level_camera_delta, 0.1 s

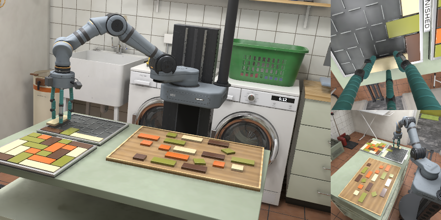R -399 531 1599, -1 100 0, 20 0 -98, 58. Camera 573, 3 27 96, 100 -9 0

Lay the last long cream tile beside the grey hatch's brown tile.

R502509501500500498491
